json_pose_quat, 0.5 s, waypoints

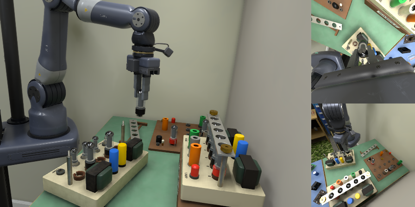R 321 -339 1066, 0 -1 -100, 23 -97 1, 27. Base. Camera 33 -991 1255, 44 85 -29, 89 -44 7
{"arm": {"position": [0.321, -0.339, 1.066], "rotation": [0.003, 0.993, 0.117, 0.000], "gripper": 0.027}, "base": [0.000, 0.000, 0.000]}

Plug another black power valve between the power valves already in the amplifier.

{"arm": {"position": [0.214, -0.339, 1.038], "rotation": [0.005, 1.000, -0.029, -0.002], "gripper": 0.001}}
